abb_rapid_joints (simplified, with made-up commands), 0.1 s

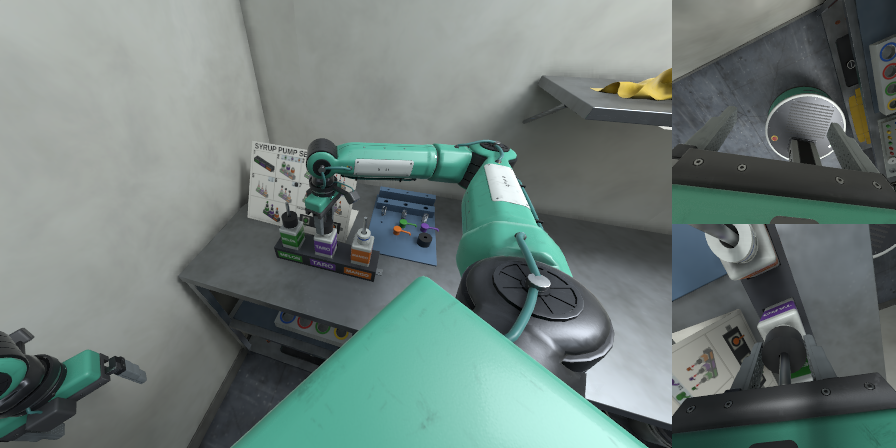R joints 79 65 -79 118 -94 93 -150, 498 -326 172, 0 0 -100, -38 93 0, 47. L joints 53 53 -59 129 73 -103 68, 437 232 119, 0 0 -100, 0 -100 0, 110. Torso joints 675. Base. Head -40 44. Camera 118 -53 630, 55 -46 -70, -64 -77 0
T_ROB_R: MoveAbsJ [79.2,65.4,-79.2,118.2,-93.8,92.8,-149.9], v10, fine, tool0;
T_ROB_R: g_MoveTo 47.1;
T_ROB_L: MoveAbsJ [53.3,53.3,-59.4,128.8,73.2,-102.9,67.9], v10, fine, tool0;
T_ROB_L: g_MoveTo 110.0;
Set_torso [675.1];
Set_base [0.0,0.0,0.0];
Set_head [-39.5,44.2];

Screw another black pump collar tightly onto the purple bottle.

T_ROB_R: MoveAbsJ [79.0,65.5,-79.0,118.2,-93.9,92.8,-145.6], v10, fine, tool0;
T_ROB_R: g_MoveTo 38.4;
Set_base [0.0,0.1,0.0];
